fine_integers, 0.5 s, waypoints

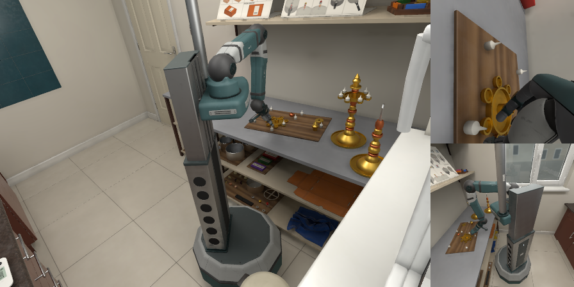R 250 397 63, 49 8 -87, -17 99 0, 15, tips 15 26 125, 15 68 126, 6 43 74. Base. Camera 244 -1036 865, -21 82 -53, 98 15 -15
24953,39741,6261,-2267,26083,549,1460,1485,2608,12469,1526,6833,12602,633,4302,7408,0,0,0

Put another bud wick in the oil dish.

24868,39799,2946,-2245,26066,556,416,1485,3208,12469,1526,6033,12602,628,4313,7431,8,0,-5
